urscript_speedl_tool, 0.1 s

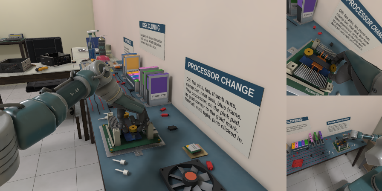R -41 364 599, 0 100 0, 95 0 32, 29, tips 15 25 125, 23 69 126, 6 69 126, -10 40 66, -22 39 59. Base. Camera 429, 0 38 92, 100 1 0

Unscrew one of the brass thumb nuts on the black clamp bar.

speedl(in_tool([0.004, 0.005, -0.003, 0.00, 0.00, 0.00]), a=5)
rq_move(202)
set_thumb([0.001, 0.026, -0.001])
set_index([0.000, 0.000, 0.000])
set_middle([0.000, 0.000, 0.000])
set_ring([0.000, 0.000, 0.000])
set_little([0.000, 0.000, 0.000])
set_base([0.000, 0.000, 0.00])
